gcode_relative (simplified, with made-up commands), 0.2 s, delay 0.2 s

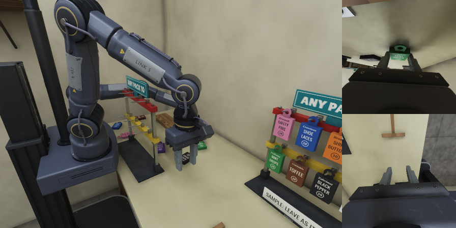R 293 -510 224, 0 0 -100, -100 -5 0, 40. L 607 -168 22, -15 -69 -71, 98 -21 0, 50. Base. Camera 49 -870 559, 44 81 -38, 87 -49 -2

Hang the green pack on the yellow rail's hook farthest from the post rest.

T2 G91 G1 X-12.1 Y31.0 Z26.1 A2.4 B-3.3 C-3.4 S45.7
